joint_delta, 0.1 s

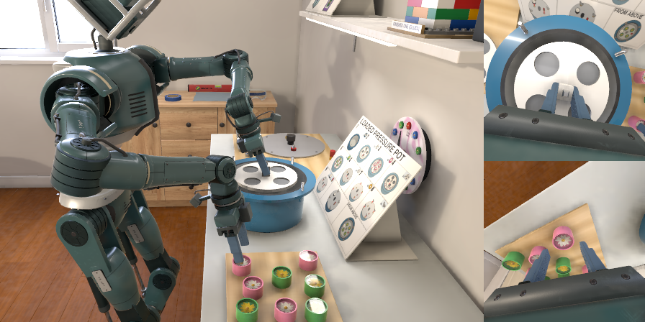R joints 82 66 -102 114 -114 67 -121, 447 -300 73, 25 -2 -97, 8 100 0, 58. L joints 96 12 -103 98 -108 80 97, 481 1 150, 37 7 -93, 15 -99 -1, 24. Torso joints 465. Base. Camera 534 -1089 635, -10 91 -39, 99 12 1

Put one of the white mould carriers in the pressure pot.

L452493467486448465514477 B500500500
